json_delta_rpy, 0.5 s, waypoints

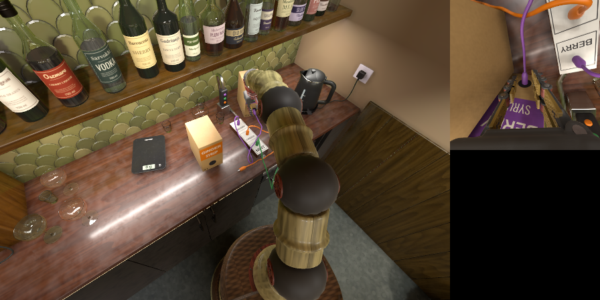R 803 -240 84, 20 -24 -95, 4 97 -24, 33. Base. Camera 51 168 921, 54 -17 -83, -29 -96 0

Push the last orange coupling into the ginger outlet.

{"arm": {"position": {"x": -76.9, "y": 35.8, "z": 103.9}, "rotation": {"roll": -1.3, "pitch": -3.0, "yaw": 31.5}}, "base": {"forward": 0.3, "left": -0.1, "turn_left": 0.0}}
